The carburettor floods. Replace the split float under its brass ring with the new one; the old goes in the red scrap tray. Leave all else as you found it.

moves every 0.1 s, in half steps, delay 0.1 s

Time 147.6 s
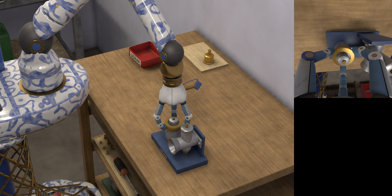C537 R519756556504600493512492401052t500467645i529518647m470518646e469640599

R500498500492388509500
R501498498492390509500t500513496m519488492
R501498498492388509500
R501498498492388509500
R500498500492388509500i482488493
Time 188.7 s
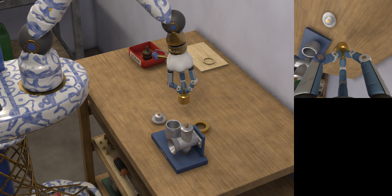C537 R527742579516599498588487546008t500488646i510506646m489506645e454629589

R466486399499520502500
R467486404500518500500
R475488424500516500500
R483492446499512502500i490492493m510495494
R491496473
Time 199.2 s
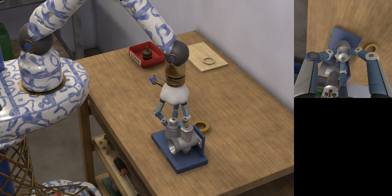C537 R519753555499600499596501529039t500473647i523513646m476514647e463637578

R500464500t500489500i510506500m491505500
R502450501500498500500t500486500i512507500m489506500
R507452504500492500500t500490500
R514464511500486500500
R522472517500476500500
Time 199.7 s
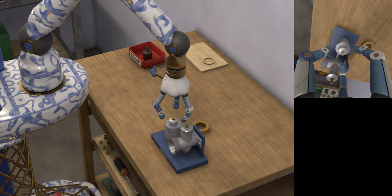C537 R520744556499600499594501533065t500459647i535520647m465520647e459633580

R531486525502464501500
R545500534502452501500
R554512538501444498500
R553526539501442498500
R548534536501446498500
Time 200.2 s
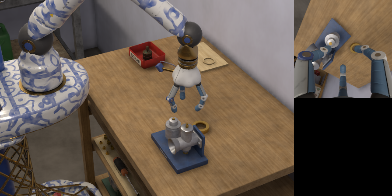C537 R532743564499600500573501568067t500458647i536521647m464521647e466639579

R541536532501456498500
R531534525499466497500
R522530517499476497500
R516526513501482498500
R512526510500484500500
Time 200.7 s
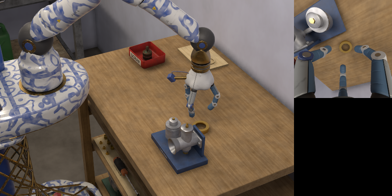C537 R541752571500600500546500589067t500458647i536521647m464521647e473647579

R512530508500486500500
R512532508500490500500
R508534505501492498500
R506536506499494497500
R502530504498496499500
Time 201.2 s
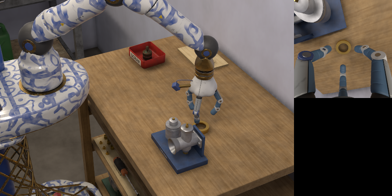C537 R544762573500600500535500594067t500458647i536521647m464521647e477652579

R502516501
hold
hold
hold
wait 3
R500516500
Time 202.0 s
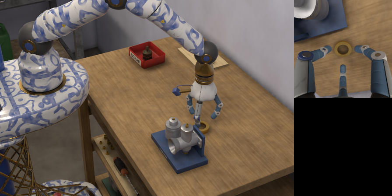C537 R544764573500600500534500594067t500458647i536521647m464521647e478654579

R500530500
R501534498
R500532500t500503500i498499500m502499500
R500528500t500505500i496498500m504498500
R500524500t500505500
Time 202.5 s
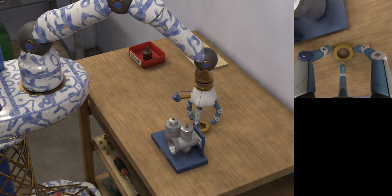C537 R544771573500600500534500594065t500460647i535520647m465520647e481658578

R500514500t500505500i496498500m504497500
Rt500505500i496497500m504497500
Ri496497500m504498500
Rt500505499i495497499m506497499
Rt500515495i482490493m518490493
Rt500523491i472484487m528483486
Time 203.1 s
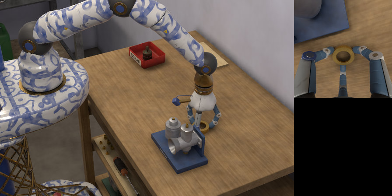C537 R544774573500600500534500594053t500466646i531518646m471517646e482659578

Rm526484487
Rt500520493i475486490m524485489
R500494500t500519493i476486490m523486490
R498476499t500518493i477486490
R497456498
R492444495500496500500
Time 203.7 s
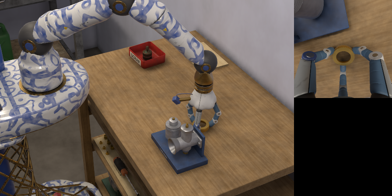C537 R544769573500600499534500594052t500467646i530518646m471517646e480656578

R487440491502494501500
R484442487502494501500t500520493i476486490m524485489
R481444485500494500500i475485489
R473442480500492500500
R463436473500488500500
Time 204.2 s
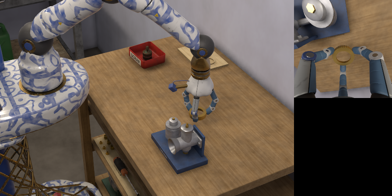C537 R538752568501600500527500596052t500467646i530518646m471517646e471645576

R451432466500482500500
R444432458499480502500
R442446457499480502500
R445466460501480503500
R457492467501484503500
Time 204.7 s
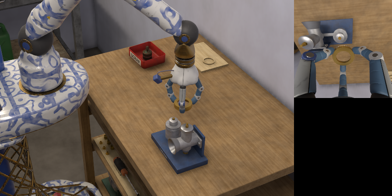C537 R524739559500600500511500599052t500467646i530518646m471517646e456633573

R470512476500490500500t500519493i476486490
R483526486500494500500
R490530493
R497520498
R498508499
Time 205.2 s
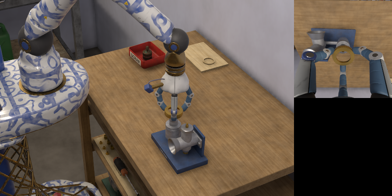C537 R519744555500600500506500600052t500467646i530518646m471517646e455633571

hold
hold
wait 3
R500514500
R501528498
R501536498
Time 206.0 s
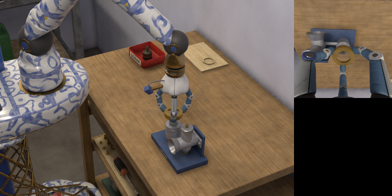C537 R519747555500600500506500600052t500467646i530518646m471517646e457635570

R500536500
R500532500
R500526500
R500516500
hold
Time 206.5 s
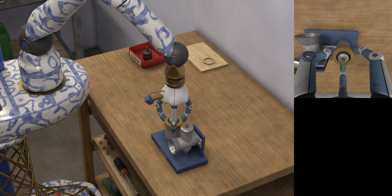C537 R520755555500600500506500600052t500467646i530518646m471517646e460638568

Ri476485489
hold
R500500500500502500500t500518494i478486491m522486490
R500498500500518500500t500515495i482488493m519488492
R499496502500540500500t500513496i484490494m516490494
R499496502500572500500t500511497i486491495m514490495
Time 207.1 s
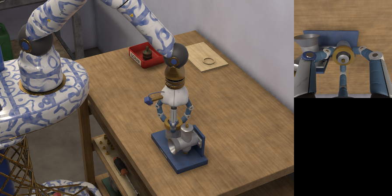C537 R519755555500600500520500598052t500466646i530517646m471517646e461638570

R499498502500598500500t500511497i487492496m513491495
R499498502500610500500t500510497i487493496m512491496
R500498500500612500500i488494497m512492496
R499498502498612496500m511492496
R499500502494612494500
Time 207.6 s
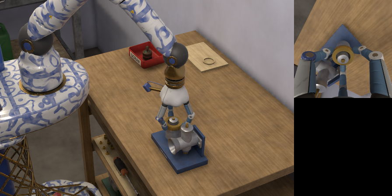C537 R519755555501600499593500536053t500466646i531517646m470517646e463637579

R499500502492612490500
R501502503493612488500
R502502501498612489500
R500502500499612490500
R500502500501612491500i488493496m514491495
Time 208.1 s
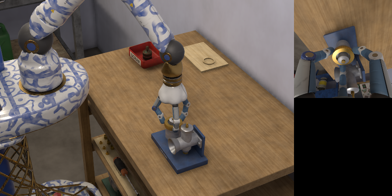C537 R519755555504600493583493445053t500466646i530518646m470517647e466637590

R501502498502612489500t500511497i487492495m515490494
R501502498502612489500i486491495
R501502498504610491500t500512497m515490494
R501502498504612491500i484491494m515490494
R501502498502612489500
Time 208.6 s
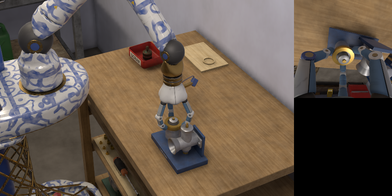C537 R519755555503600493483493402053t500466646i531517646m471517646e469640600

R501502498502612489500t500513497
R500502500502612489500m516490494e512522544
R501502498502610489500t500514496i483491494
R501502498502610489500m515490495
R499502497502610489500
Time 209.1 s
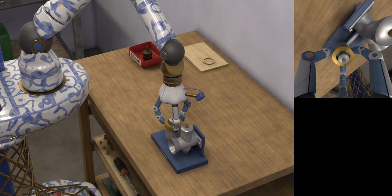C537 R519755555504600492406501467053t500466646i530517646m471517645e472646610

R499502497502608489500t500513497i484492495m514490496
R500500500503590492500
R501500498502564494500t500513496i486493495m513491496
R499502497499534497500t500512496i487493495m512493497
Rt500510497i490494497m510494498
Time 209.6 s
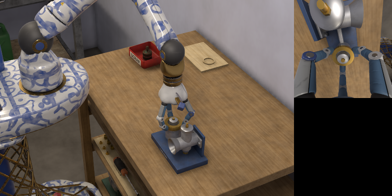C537 R519755555504600492406506535053t500465647i530517646m470516645e475651616

Rt500509497i492495497m509495498
hold
R500502500498498499500t500507498i494496498m507496499
R500502500498490499500t500502500i498499500m502498500
R499500502497476501500t500499500i500500501m499500500
R499500502496450502500t500499500i501500500m499501500
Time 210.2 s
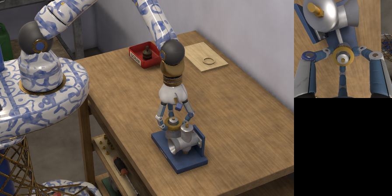C537 R519755555504600492405506532055t500464647i530518646m469516646e474650615

R500502500496424507500t500498500i501500500m499501500
R500500500495404508500t500498500i502500500m498502500
R500498500495394508500t500495500i504502500m496503500
R498498499496388509500t500496500
R500500500496390509500m498502501
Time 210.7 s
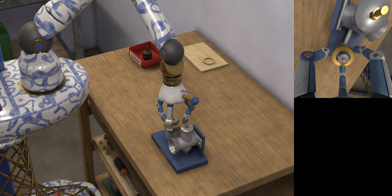C537 R519755555504600491417498444064t500459647i535520647m465519646e471644608

R502500501496390509500
R500498500495390508500
R498498499495390508500t500500499
R498500499495388511500
R501500498495390511500
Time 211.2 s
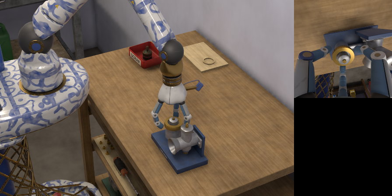C537 R519755556504600491508491401066t500459646i535521647m464520647e468639598

R502500501496390509500
R500498500496388509500
R500498500495390508500
R500500500495390508500
R500500500495390511500
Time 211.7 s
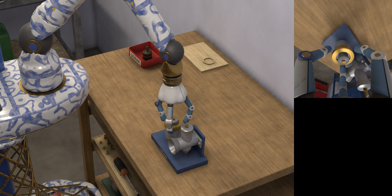C537 R519755556504599491590492458066t500458646i536521647m464520647e465637589

R500500500495392511500
R500500500496392509500
R498500499496390509500
R498500499496388509500
R500500500495390508500
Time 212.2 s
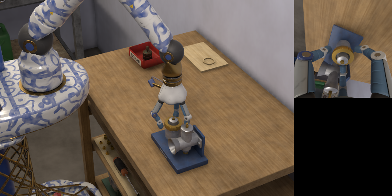C537 R519756555504600492582502557066t500458646i536521647m464520647e462636580

R500498500495390508500
R500498500493390510500
R500500500496394509500t500502500i498499500m503499500
R500500500497416508500t500504500i496497500m505498500
R500500500497442505500t500504500
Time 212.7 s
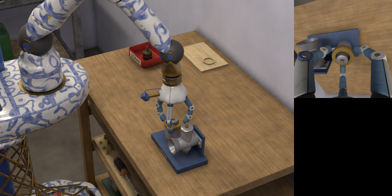C537 R519755555504600492506508599064t500459646i535520647m465520647e460636572

Rt500504500i496498500m504498500
R499500502500504500500t500504500i497498500
R500500500502538497500t500507499i491495498m509495498
R500500500504568493500t500516495i479488492m521487492
R500500500505592492500t500523491i470484485m530482485
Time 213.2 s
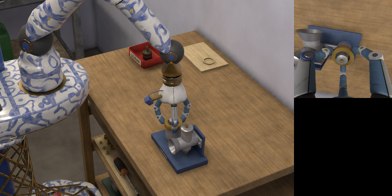C537 R519756555504600491507508599054t500464646i530517647m470518647e460636573

R500500500505606492500t500520493i475487489m525484488
R500498500504612491500t500516495i479489492m521486491
R500498500504610491500t500513496i481491493m518487492
R500498500505612489500t500512497i483492494m517487493
R500498500505612489500t500511497i484492494m516488493e511502538
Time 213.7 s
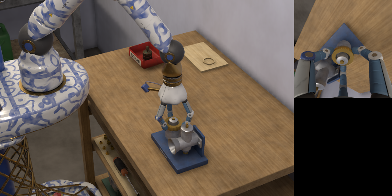C537 R519756556503600491588501548052t500466646i529517646m470518647e463636582

R500500500505612489500t500510497i485492495m516488493
R500500500505612489500t500509498i486493495m515488493
R498498499503612488500m515489494
R500498500503612488500i485493495m516488493
R500498500503610488500
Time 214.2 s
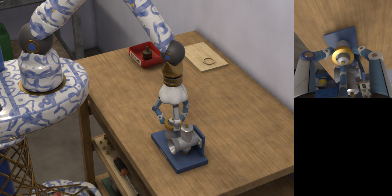C537 R519756556503600492578492438053t500466645i529517646m470519647e466638591

R498498499503610488500
R498498499505612489500
R498500499505614489500
R499500502502612489500m514487494
R499500502502612489500
